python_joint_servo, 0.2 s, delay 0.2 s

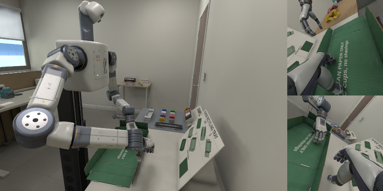R joints 24 53 -53 97 99 -46 -67, 430 -182 103, 1 19 -98, 19 96 19, 56, tips 15 13 124, 21 83 125, 4 84 125, -12 85 122, -26 81 111. L joints -9 26 -44 110 19 -49 -12, 300 30 16, 1 -1 -100, -55 84 -1, 84, tips 14 4 124, 21 -97 126, 4 -93 124, -13 -97 122, -27 -94 107. Torso joints 864. Base. Camera 558 -808 588, -20 94 -26, 98 21 3
right.servo_j([0.419, 0.933, -0.924, 1.687, 1.734, -0.804, -1.176])
right.gripper.move(0.056)
right.move_thumb(0.015, 0.013, 0.124)
right.move_index(0.021, 0.083, 0.125)
right.move_middle(0.004, 0.084, 0.125)
right.move_ring(-0.012, 0.085, 0.122)
right.move_little(-0.026, 0.081, 0.111)
left.servo_j([-0.148, 0.446, -0.769, 1.917, 0.336, -0.850, -0.213])
left.gripper.move(0.084)
left.move_thumb(0.014, 0.004, 0.124)
left.move_index(0.021, -0.097, 0.126)
left.move_middle(0.004, -0.093, 0.124)
left.move_ring(-0.013, -0.097, 0.122)
left.move_little(-0.027, -0.094, 0.107)
torso.move(0.864)
base.move(0.000, 0.000, 0.000)

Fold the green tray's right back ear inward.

right.servo_j([0.323, 0.759, -0.768, 1.300, 2.103, -1.029, -1.784])
right.gripper.move(0.060)
right.move_thumb(0.015, 0.009, 0.124)
right.move_index(0.021, 0.084, 0.125)
right.move_middle(0.004, 0.085, 0.125)
right.move_little(-0.027, 0.087, 0.110)
left.servo_j([-0.142, 0.445, -0.774, 1.882, 0.346, -0.840, -0.223])
left.gripper.move(0.087)
left.move_thumb(0.015, 0.003, 0.124)
left.move_index(0.021, -0.096, 0.125)
left.move_middle(0.004, -0.102, 0.127)
left.move_little(-0.028, -0.097, 0.106)
torso.move(0.863)
